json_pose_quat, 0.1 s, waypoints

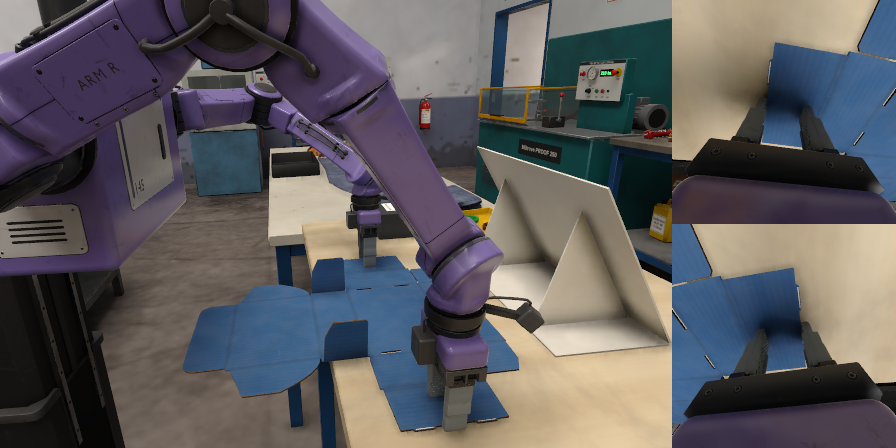R 532 -232 15, 0 6 -100, 6 -100 -6, 47. L 500 267 14, 0 -5 -100, 7 -100 5, 48. Base. Camera 372 -675 413, 6 95 -31, 100 -7 -4
{"right": {"position": [0.532, -0.232, 0.015], "rotation": [0.031, -0.999, -0.030, 0.001], "gripper": 0.047}, "left": {"position": [0.500, 0.267, 0.014], "rotation": [0.027, 0.999, 0.036, -0.001], "gripper": 0.048}, "base": [0.000, 0.000, 0.000]}

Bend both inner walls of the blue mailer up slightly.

{"right": {"position": [0.531, -0.217, 0.047], "rotation": [0.046, -0.998, -0.031, 0.003], "gripper": 0.046}, "left": {"position": [0.501, 0.252, 0.046], "rotation": [0.042, 0.999, 0.033, 0.001], "gripper": 0.046}}
